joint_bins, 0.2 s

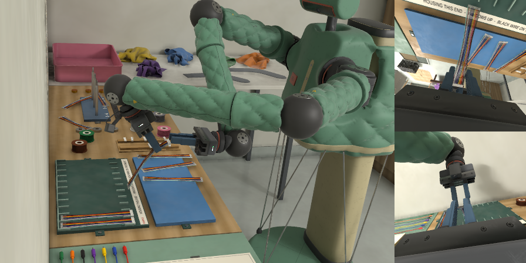R joints 113 -20 -126 96 -155 100 -48, 731 355 965, 99 1 11, 1 -100 1, 16. L joints 96 47 -97 84 115 -114 40, 786 355 943, -54 0 -84, 0 -100 0, 26. Torso joints 551. Base. Camera 1077 1688 1545, -28 -89 -37, -96 26 9

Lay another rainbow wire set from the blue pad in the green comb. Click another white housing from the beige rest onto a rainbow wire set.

129 128 129 130 129 130 128 36 128 128 128 128 128 128 128 0 128 128 128 128
